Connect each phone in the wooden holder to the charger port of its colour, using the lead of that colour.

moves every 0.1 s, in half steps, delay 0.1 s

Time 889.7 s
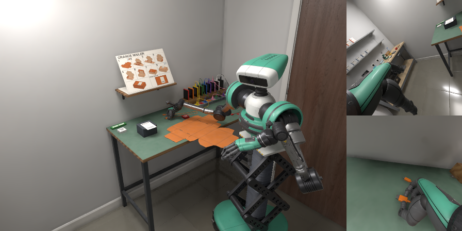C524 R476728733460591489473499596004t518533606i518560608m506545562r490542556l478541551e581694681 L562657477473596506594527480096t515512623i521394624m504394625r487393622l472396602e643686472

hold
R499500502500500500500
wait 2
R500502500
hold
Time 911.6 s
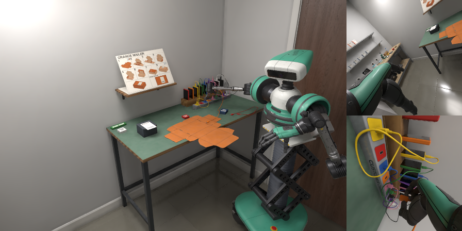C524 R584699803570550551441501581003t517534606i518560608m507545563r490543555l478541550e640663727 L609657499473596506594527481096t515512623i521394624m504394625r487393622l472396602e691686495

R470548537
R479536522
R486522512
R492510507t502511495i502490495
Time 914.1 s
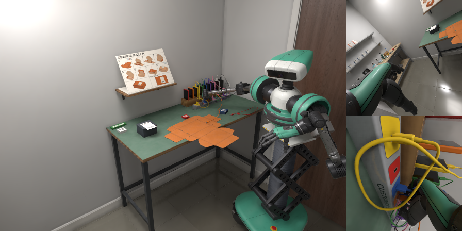C524 R578713811568553551440500580003t517535606i519560608m507545563r490543555l478541550e630662726 L609657499473596506594527481096t515512623i521394624m504394625r487393622l472396602e691686495

R500502500
Rt502512494i502488493
hold
hold
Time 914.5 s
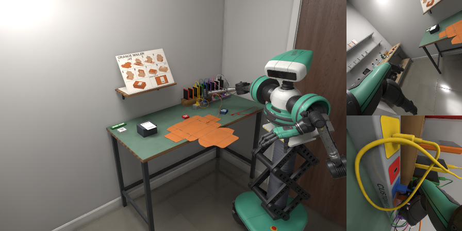C524 R578713811568553551440500580003t517535606i520560608m507545563r490543555l478541550e630662726 L609657499473596506594527481096t515512623i521394624m504394625r487393622l472396602e691686495

hold
hold
R501502498503500502500
R502504497506500505500t503518490i502483490r500500501
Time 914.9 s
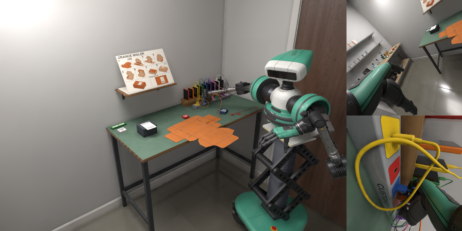C524 R578713811567553551440500580003t517535606i520560608m507545563r490543555l478541550e630662726 L609657499473596506594527481096t515512623i521394624m504394625r487393622l472396602e691686495

R502506497508500506500t503519488i502482488
R502506497506500505500i503481488
R503508500505498504500
R503512500503498502500r500500499
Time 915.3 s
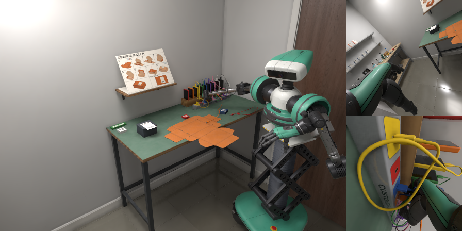C524 R578714810565553554440493580002t516535606i518560608m507545563r490543556l478541550e632663726 L609657499473596506594527481096t515512623i521394624m504394625r487393622l472396602e691686495

R501516498502502501500
R501516498500506500500
hold
hold
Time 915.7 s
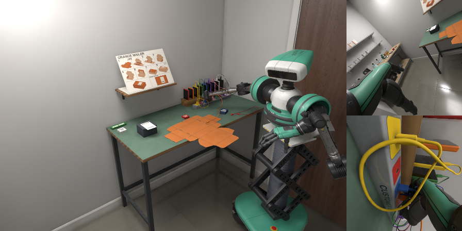C524 R578714810565553554441491581002t515536605i518560608m507545563r490543556l478541550e631663726 L610657499473596506594528481096t515512623i521394624m504394625r487393622l472396602e691686495

hold
hold
R503518500496498502500t506524485i505477484
R503520500494498505500t507525484i506476483
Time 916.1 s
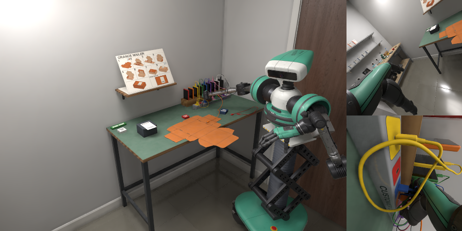C524 R578715810565554553441491581002t515536605i518560608m507545563r490543556l478541550e632663726 L610657499473596506594528481096t515512623i521394624m504394625r487393622l472396602e691686495

R501522498494502505500t507525483
R500526500492504504500i506475482
R500526500493502502500
R501528498496496502500
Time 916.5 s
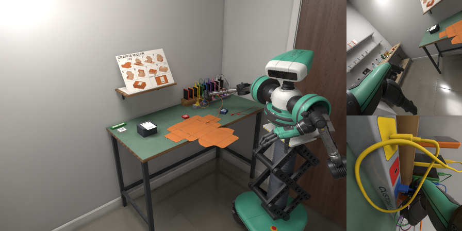C524 R578715810564559550443491582001t514536605i518561608m507545563r490543556l478541550e631664726 L610657499473596506594528481096t515512623i521394624m504394625r487393622l472396602e691686495

R500528500
R500522500
hold
R500522500
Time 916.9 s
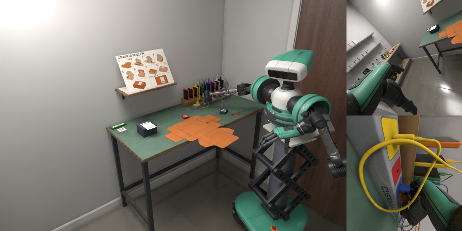C524 R578716810562559551442491581001t514537605i518561608m507545563r490543556l478541550e632664726 L610657499473596506594528481096t515512623i521394624m504394625r487393622l472396602e691686495

hold
hold
R500514500t506522486i505477484m500500501r500500501l500500501
R500508500t504509495i502489493m500499505r500499504l501500503
R498504499498500499500t503494501i500504498m500500506r500498508l501498507
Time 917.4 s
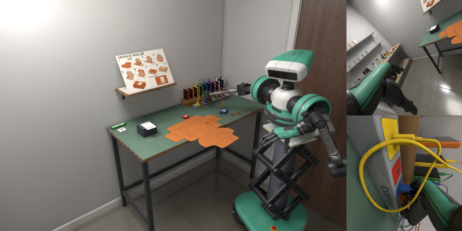C524 R578716810562559551442491581001t514537605i518561608m507545563r490543556l478541551e633664726 L610657499473596506594528481096t515512623i521394624m504394625r487393622l472396602e691686495

R498500499t502489501i499510500m500498508r500498505l501498505
Rt502486502i499510500m500499507r500499504l500499503
R500494500t502486502i499509501m499499506r500500504l500500502
R495484494t501492501i499506500m499500505r500500504
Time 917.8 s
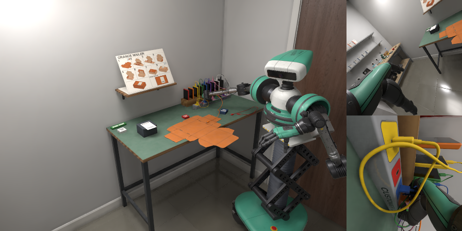C524 R578716810563559551442492581016t517525606i517570607m507543572r490541562l478539556e633664726 L609657499473596506594527481096t515512623i521394624m504394625r487393622l472396602e691686495

R490468487t501502500i500499500r500500504l501499503
R483444472t499506498i500495499m500501500r500500501
R484426458498500496500t500517495i502485495m501500497r500500498l501500499
R493420432497498488500t499503500i500497500m500500499r500500499l500500501e524488508
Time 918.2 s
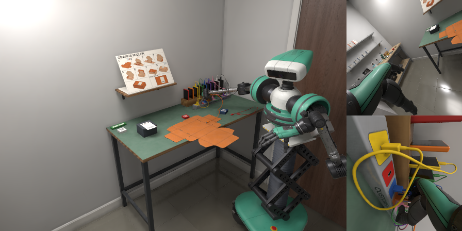C524 R575708806563559551442492581017t517525606i517570607m506544575r490540566l479539559e636662727 L609657499473596506594527481096t515512623i521394624m504394625r487393622l472396602e691686495

R505426411497498480500t500503499i500496499m500500499l500501500
R511444393497498480500t501509497i501490496m500500497r500500498l500501499
R506462382497500488500t500497501i499502501m500500501r500500501l500500501
R490480380489498502500t500495502i499504503
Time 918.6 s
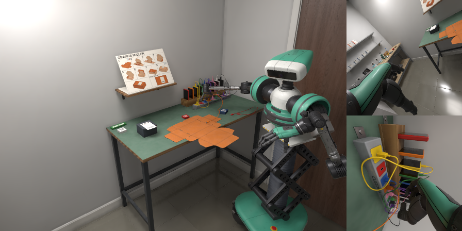C524 R576694786568553551440500580002t517535604i519559604m506543572r490541564l479540558e642663727 L609657499473596506594527481096t515512623i521394624m504394625r487393622l472396602e691686495

R472490384478496516500m500500502l500500501e498510496
R453496392466494529500m500500501e489512494
R443500397458492536500i500501500e483518492
R437502398454490538500e483524490
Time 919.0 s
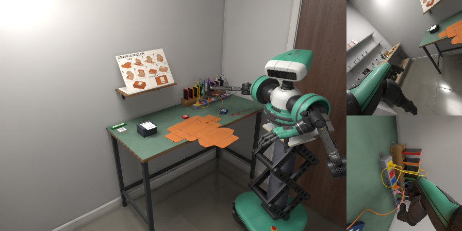C524 R569692763557570543436504577013t517527606i517566608m506543574r490540566l478539559e641666726 L609657499473596506594527481096t515512623i521394624m504394625r487393622l472396602e691686495

R434504398456490539500
R433504397457490540500
R434506395457488540500
R435508393456488539500
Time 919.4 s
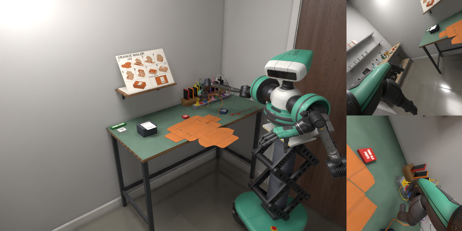C524 R554694740531593522428508569013t517527606i517567608m506543575r490540566l478540559e637672723 L609657499473596506594527481096t515512623i521394624m504394625r487393622l472396602e691686495

R435508393456488539500e488536479
R437508395458488539500e492538477
R439510392458488539500e494546471
R440510390457486540500e496552465
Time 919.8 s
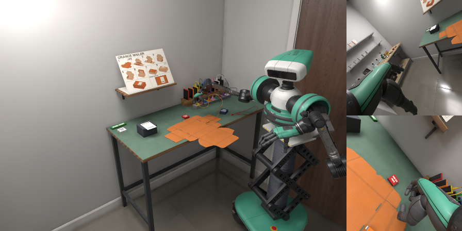C524 R540695718504600495421506561013t517527606i517567608m506543575r490540566l478540559e635680718 L609657499473596506594527481096t515512623i521394624m504394625r487393622l472396602e691686495

R442510394458486539500
R454508415464490531500
R466506439476492522500
R481502466486496512500
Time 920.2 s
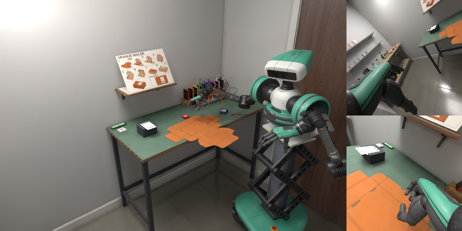C524 R529697697482593469415502553013t517527606i517567608m506543575r490540566l478540559e635689712 L609657499473596506594527481096t515512623i521394624m504394625r487393622l472396602e691686495

hold
hold
R500502500499500502500
hold
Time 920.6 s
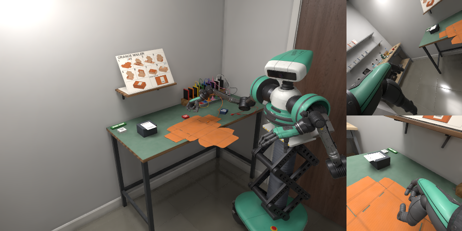C524 R527697694479591465414501552013t517527606i517567608m506543575r490540566l478540559e635690711 L609657499473596506594527481096t515512623i521394624m504394625r487393622l472396602e691686495

hold
B500501499
B500506491
B499515476
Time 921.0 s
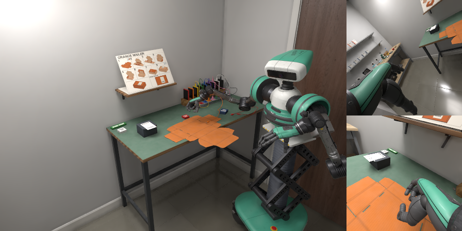C524 R527697695479591465415500552013t517527606i517567608m506543575r490540566l478540559e636690710 L609657499473596506594527480096t515512623i521394624m504394625r487393622l472396602e690686494

B499525458
R503494492 B499533444
B500539436
B500541433
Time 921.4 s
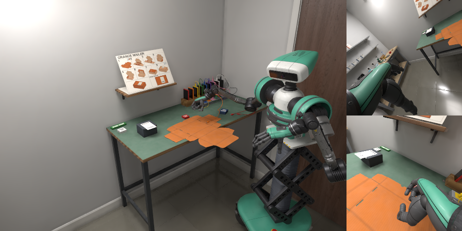C524 R544697702475591468422501563013t517527606i517567608m506543575r490540566l478540559e655690702 L599657498474596509591527468096t515512623i521394624m504394625r487393622l472396602e677686481

B500539435
B499534442
B499527455
B500517471
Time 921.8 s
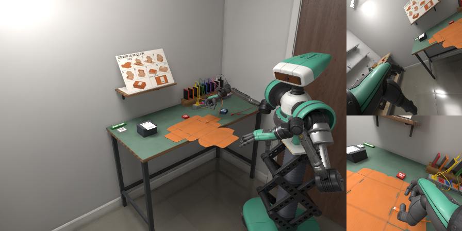C524 R567697708469591473435500576013t517527606i517567608m506543575r490540566l478540559e676690690 L584657497477596514584527452096t515512623i521394624m504394625r487393622l472396602e659686468

B500507488
hold
hold
hold
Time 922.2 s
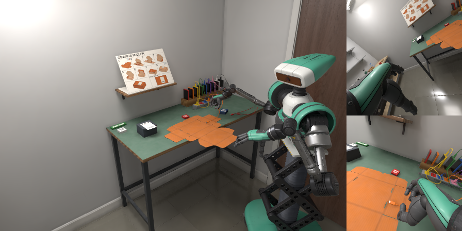C524 R571697709468591474437500578013t517527606i517567608m506543575r490540566l478540559e678690688 L582657498477596515582527449096t515512623i521394624m504394625r487393622l472396602e657686466

hold
hold
hold
hold
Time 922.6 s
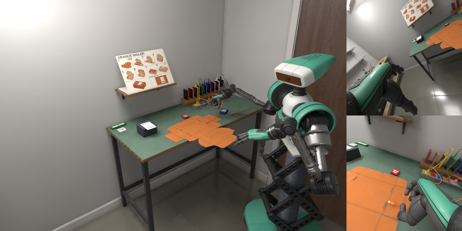C524 R571697709468591474437500578013t517527606i517567608m506543575r490540566l478540559e678690688 L582657498477596515582527450096t515512623i521394624m504394625r487393622l472396602e657686466

R500504503
R499518504
R495538506
R492558511500502500500
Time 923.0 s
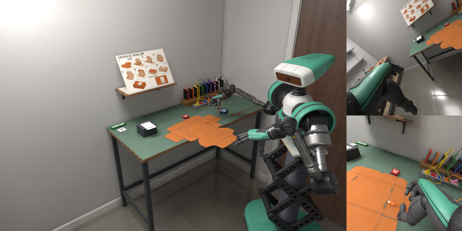C524 R571700710468591474437501578013t517527606i517567608m506543575r490540566l478540559e679691687 L582657498477596515582527449096t515512623i521394624m504394625r487393622l472396602e657686466

R490570517
R491572518
R492564517502502501500
R494548511
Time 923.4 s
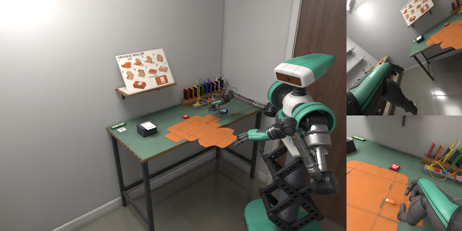C524 R569714713468591474438501578013t517527606i517567608m506543575r490540566l478540559e679694684 L582657498477596515582527449096t515512623i521394624m504394625r487393622l472396602e657686466

R496530505
R499514502
hold
hold
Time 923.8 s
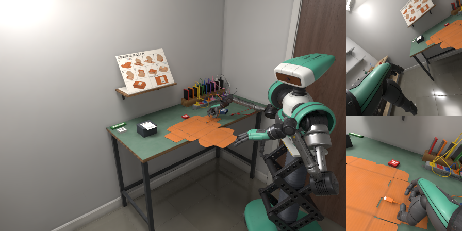C524 R568720714468591475438500579013t517527606i517567608m506543575r490540566l478540559e679695683 L582657498477596515582527450096t515512623i521394624m504394625r487393622l472396602e657686466

hold
R484500485501498498500
R468504469
R464510465501496498500
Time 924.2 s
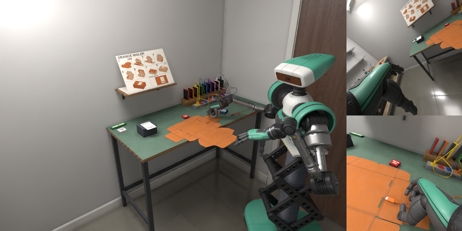C524 R565720711468591475438500578013t517527606i517567608m506543575r490540566l478540559e676695683 L582657498477596515582527450096t515512623i521394624m504394625r487393622l472396602e657686466

R468518469
R482524481
R496528492
R500522500
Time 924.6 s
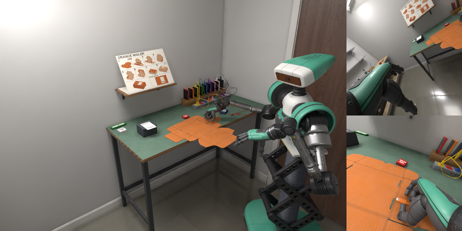C524 R561725707469592475437500577013t517527606i517567608m506543575r490540566l478540559e674697681 L582657498477596515582527449096t515512623i521394624m504394625r487393622l472396602e657686466

R502516501
hold
hold
hold
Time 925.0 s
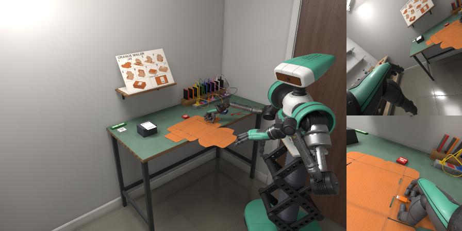C524 R561727707469592475437500577013t517527606i517567608m506543575r490540566l478540559e674697681 L582657498477596515582527449096t515512623i521394624m504394625r487393622l472396602e657686466

R500502500
R500504500
hold
R500506500
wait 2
Rt500501500i500499500
R500508500t500504499i500496499m500500498r500500499l500500499
Rt500506499i501494498m500500497r500500497l501500497
Rt500507498i501493497m500500497
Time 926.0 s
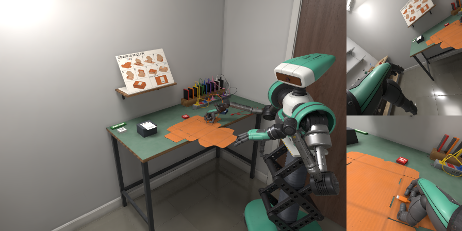C524 R561727707469592475437500577009t518529605i518564607m506543573r490540565l478540558e674697681 L582657498477596515582527450096t515512623i521394624m504394625r487393622l472396602e657686466

Rt500506499i501495498m500500497r500500497
Rm500500497r500500497l500500498
Rt500503500i500498500m500500497l500500498
Rt500503500i500497500m500500497r500500497l500500498
Rt500504500i501496500m500500497r500500497l501501498
